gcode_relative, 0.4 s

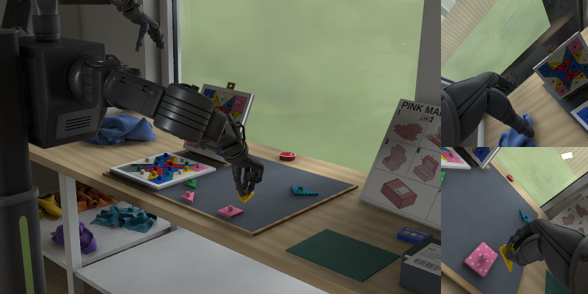R 363 -365 74, 0 0 -100, 100 7 0, 6, tips 13 29 104, 21 46 105, 6 48 106, -8 33 50, -18 33 45. L 529 208 365, 0 0 -100, -100 0 0, 81, tips 13 10 103, 18 -89 104, 3 -90 105, -11 -90 102, -24 -88 86. Base. Camera -681 -1322 624, 68 68 -29, 71 -71 0

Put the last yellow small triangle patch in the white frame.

T1 G91 G1 X27.5 Y98.0 Z0.0 A0.0 B-0.3 C24.8 S0.0
T1 M100 (middle) -0.6 -1.5 -0.7
T1 M100 (little) -0.3 1.1 -0.8
T2 G91 G1 X0.4 Y0.0 Z-0.2
